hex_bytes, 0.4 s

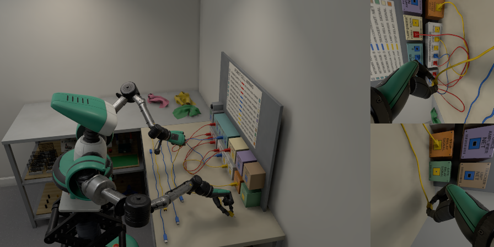R 197 1036 1032, 48 70 -53, 74 0 67, 3, tips 16 35 124, 16 60 126, 6 45 64, -10 42 57, -22 42 52. L -34 945 1465, 13 71 69, -98 0 18, 3, tips 15 -34 124, 16 -60 126, 6 -45 64, -10 -43 57, -22 -41 52. Base. Camera 1091, 0 48 88, 100 1 0

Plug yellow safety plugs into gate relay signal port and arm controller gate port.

8898D07715B78045BCFEA80282F7F380A7C97EA8018007F48038107F67FA8067F38CB5CB62EA9F7FDA9CFFF80D7AF7EA80985E7D78018017F48008008007FA7EF7F2800800800
